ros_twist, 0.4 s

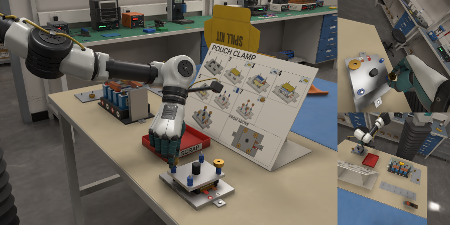R 132 -763 76, 0 0 -100, -99 -16 0, 12, tips 15 28 125, 15 65 126, 7 45 69, -10 41 62, -22 40 56. Base. Camera -525 -1067 514, 83 40 -40, 43 -90 -1

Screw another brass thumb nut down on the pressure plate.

twist: {linear: {x: 0.000, y: 0.000, z: 0.000}, angular: {x: 0.00, y: 0.00, z: 0.00}}
gripper: {position: 0.016}
thumb: {thumb_x: -0.028, thumb_y: -0.002, thumb_z: 0.000}
index: {index_x: 0.023, index_y: 0.003, index_z: 0.000}
middle: {middle_x: 0.000, middle_y: 0.000, middle_z: 0.000}
ring: {ring_x: 0.000, ring_y: 0.000, ring_z: 0.000}
little: {little_x: 0.000, little_y: 0.000, little_z: 0.000}
cmd_vel: {linear: {x: 0.000, y: 0.000}, angular: {z: 0.000}}
